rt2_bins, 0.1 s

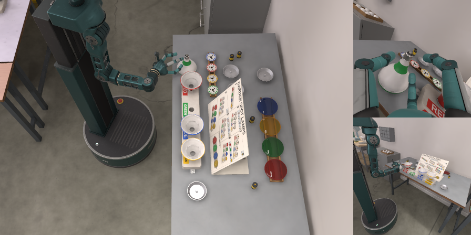R 402 236 120, 65 76 -5, 76 -65 -1, 64, tips 0 -50 153, 32 18 155, -29 17 153. Base. Camera 876 -909 1741, -19 43 -88, 93 36 -3

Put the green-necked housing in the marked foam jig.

0 131 131 126 128 128 128 162 128 128 128 124 126 128 128 128 128 128 128 128
